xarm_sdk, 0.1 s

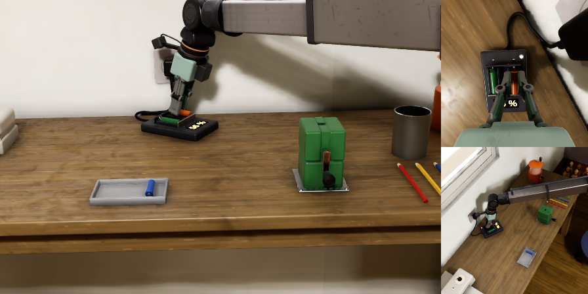R 973 322 48, 26 22 -94, 65 -76 0, 12. Base. Camera -298 669 462, 88 -31 -37, -34 -94 -2
arm.set_servo_cartesian([973.0, 321.9, 48.0, 179.8, -19.9, 40.5])
arm.set_gripper_position(111)
base.move(0.0, 0.0, 0.0)

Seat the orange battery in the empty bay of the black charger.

arm.set_servo_cartesian([973.9, 322.3, 46.0, 179.9, -19.9, 40.5])
arm.set_gripper_position(201)
base.move(0.0, 0.1, 0.0)
